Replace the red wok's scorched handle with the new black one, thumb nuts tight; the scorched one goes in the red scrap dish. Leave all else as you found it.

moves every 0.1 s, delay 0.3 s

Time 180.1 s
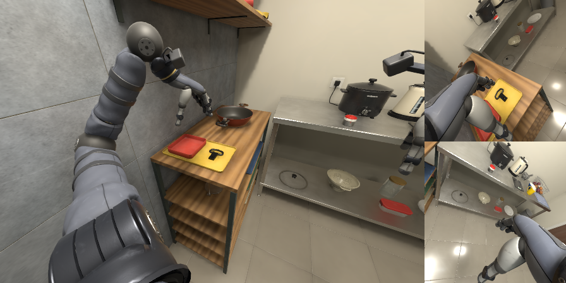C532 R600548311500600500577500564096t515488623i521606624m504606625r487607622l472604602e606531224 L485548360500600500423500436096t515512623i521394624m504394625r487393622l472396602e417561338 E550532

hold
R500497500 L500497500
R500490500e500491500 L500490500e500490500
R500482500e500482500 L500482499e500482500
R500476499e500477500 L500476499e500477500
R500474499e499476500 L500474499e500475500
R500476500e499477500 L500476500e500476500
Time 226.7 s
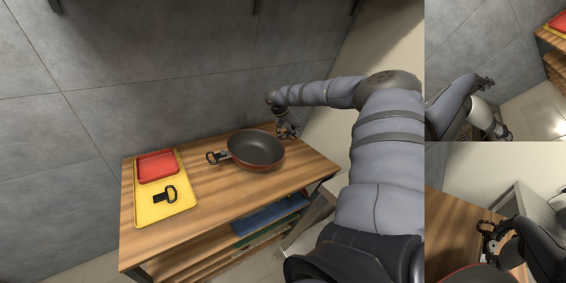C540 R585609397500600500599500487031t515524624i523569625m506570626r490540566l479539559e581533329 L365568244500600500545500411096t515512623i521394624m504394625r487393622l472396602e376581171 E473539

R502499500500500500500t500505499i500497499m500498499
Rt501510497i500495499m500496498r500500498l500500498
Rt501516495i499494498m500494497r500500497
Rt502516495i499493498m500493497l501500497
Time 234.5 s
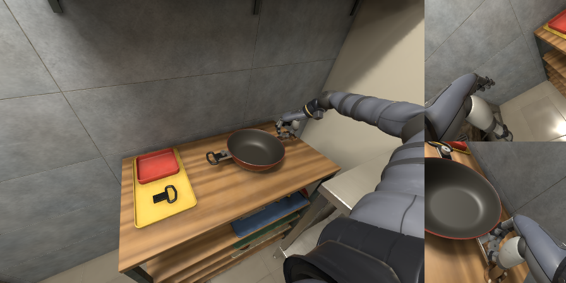C540 R585608396500600500414500552015t515532623i524560625m506564625r490543556l478542551e610544309 L365568244500600500545500411096t515512623i521394624m504394625r487393622l472396602e376581171 E473539

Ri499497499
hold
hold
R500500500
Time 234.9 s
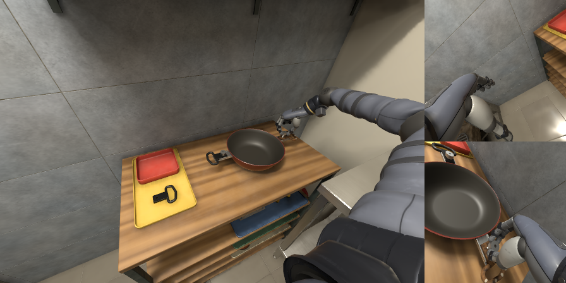C540 R585606396500600500414500551015t514531624i524559625m506564625r490543556l478542551e610544309 L365568244500600500545500411096t515512623i521394624m504394625r487393622l472396602e376581171 E473539

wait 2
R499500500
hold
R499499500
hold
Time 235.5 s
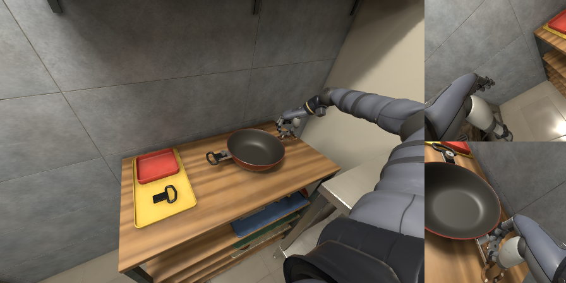C540 R585606396500600500414500551015t514531624i523559625m506564625r490543556l478542551e609544309 L365568244500600500545500411096t515512623i521394624m504394625r487393622l472396602e376581171 E473539

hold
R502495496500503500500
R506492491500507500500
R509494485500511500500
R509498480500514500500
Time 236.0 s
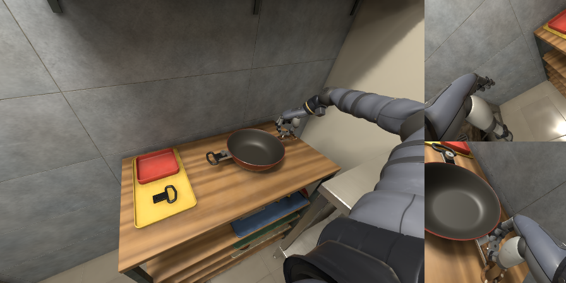C540 R585606396500600500414500552015t514531624i523559625m506564625r490543556l478542551e610544308 L365568244500600500545500411096t515512623i521394624m504394625r487393622l472396602e376581171 E473539

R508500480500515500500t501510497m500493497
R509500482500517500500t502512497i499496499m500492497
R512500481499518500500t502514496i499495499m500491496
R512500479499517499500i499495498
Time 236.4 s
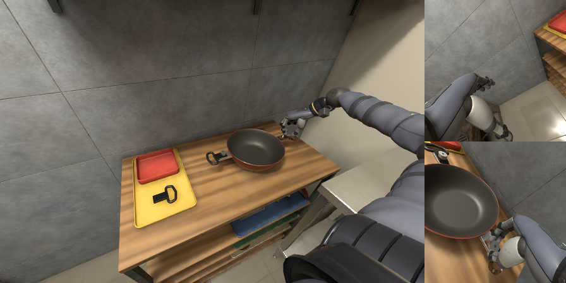C540 R588603390500600500423500564015t514531624i523559625m506564625r490543556l478542551e618556299 L365568244500600500545500411096t515512623i521394624m504394625r487393622l472396602e376581171 E473539

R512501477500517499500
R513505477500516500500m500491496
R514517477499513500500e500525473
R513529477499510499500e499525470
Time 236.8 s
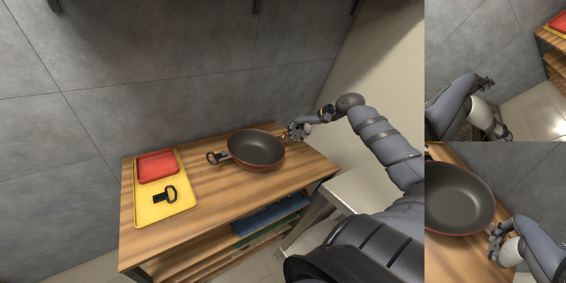C540 R593604380500600500445500583015t515532624i523559625m506564625r490543556l478542551e619583286 L365568244500600500545500411096t515512623i521394624m504394625r487393622l472396602e376581171 E473539

R511536479500506499500t500511496i499496499m500492497e496524471
R508537484t499509498i500498500m500493498
R505532489
R503525494t500509497
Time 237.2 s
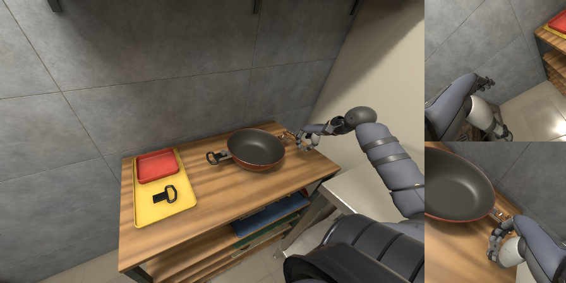C540 R598611371500600500461500592015t515532624i523559624m506564625r490543556l478542551e619591277 L365568244500600500545500411096t515512623i521394624m504394625r487393622l472396602e375581171 E473539

R501518498
R500513499t500507498m499495498
R500507500t500502500i500499500m500498499
Rt500499501i500501500m500501500
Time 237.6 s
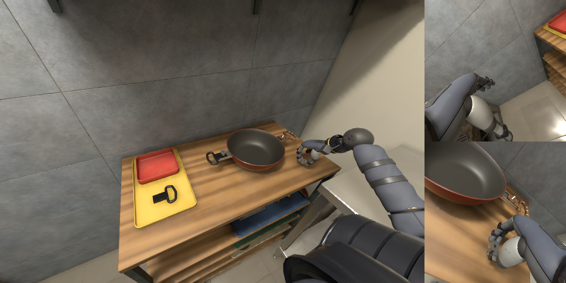C540 R601626366500600500462500593016t515531624i524560625m507564625r490543556l478542551e616599268 L365568244500600500545500411096t515512623i521394624m504394625r487393622l472396602e376581171 E473539

Rt500498500i500503500m501502500
Rt500497500i500504500m500504500
Rt500496500i500505500m500504500
Rt500495500i500507500m500505500r500498504l501498502
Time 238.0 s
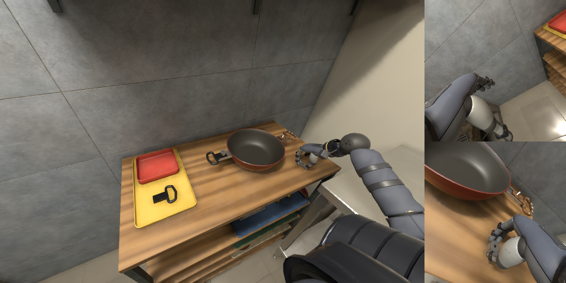C540 R601628366500600500462500592017t515530624i524560625m506564625r490543556l478542551e616600268 L365568244500600500545500411096t515512623i521394624m504394625r487393622l472396602e376581171 E473539

Rm500502500r500499503l501497503
Ri500504500r500498507l500499504
Rr500500504l500499503
R500498500r500499503
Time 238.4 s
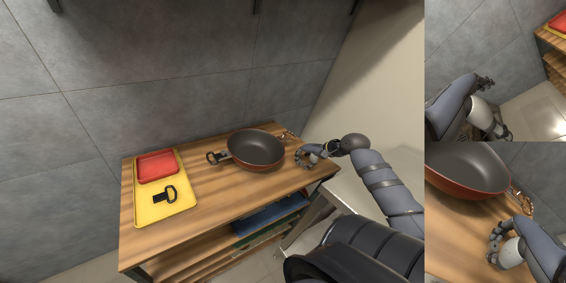C540 R601628366500600500462500592026t515526624i524566625m507569625r490543556l478541551e616600268 L365568244500600500545500411096t515512623i521394624m504394625r487393622l472396602e376581171 E473539

R500487500r500500502l500500502
R499476502r500500502l500500502
R495471508r500500502
R493472514r500500502l501500502
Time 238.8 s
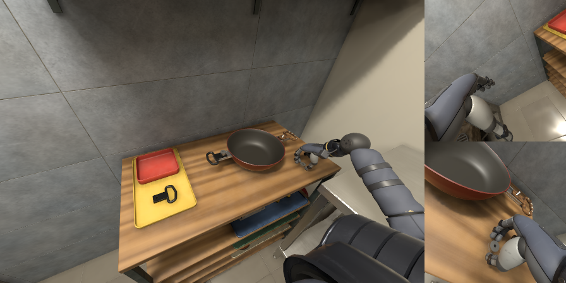C540 R601628366500600500462500593031t515524624i524569625m507570625r490541562l478539556e616600268 L365568244500600500545500411096t515512623i521394624m504394625r487393622l472396602e376581171 E473539

R493478514
R495485511r500499501l501500502
R497492506r500499501
R499498501l500500501
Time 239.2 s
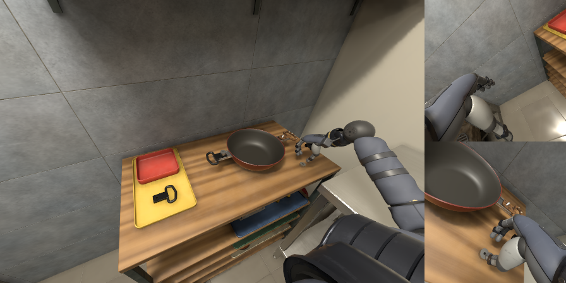C540 R599615370500600500462500592031t515524624i524569625m507570625r490541565l479539558e618593275 L365568244500600500545500411096t515512623i521394624m504394625r487393622l472396602e376581171 E473539

hold
hold
hold
hold
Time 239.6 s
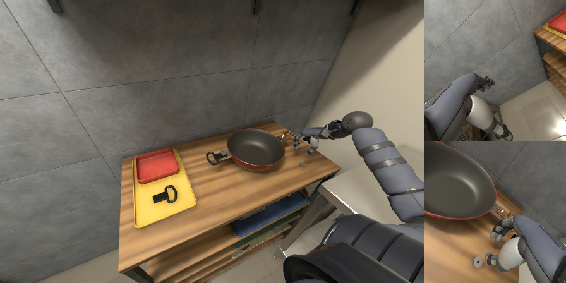C540 R598612372500600500462500593031t515524624i524569625m507570625r490540566l479539560e618592277 L365568244500600500545500411096t515512623i521394624m504394625r487393622l472396602e376581171 E473539

Rt500499501i499502501
Rt500491501i498511502m499491494
Rt500479502i496524502m498478478
Rt500470499i495530499m499477463
Rt500472497i494525496m502483459
Rt501483497i495513496m502493473
